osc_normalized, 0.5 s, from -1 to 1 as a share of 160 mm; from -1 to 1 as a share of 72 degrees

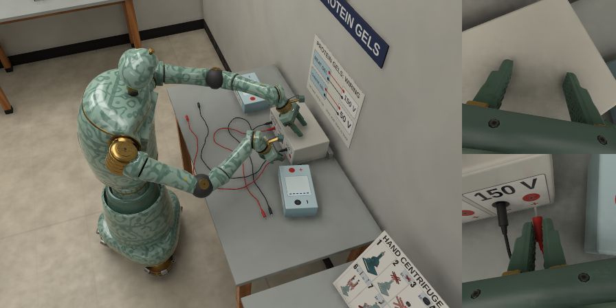R 716 -13 53, 60 23 -77, 36 -93 0, 10. L 807 94 126, 62 -21 -76, -32 -95 0, 60. Base. Camera 561 -1222 1495, -3 65 -76, 100 4 -1

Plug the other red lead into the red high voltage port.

[0.043, 0.033, -0.023, 0.000, 0.000, 0.000, 1.00, 0.000, 0.000, 0.000, 0.000, 0.000, 0.000, -0.09, 0.000, 0.000, 0.000]
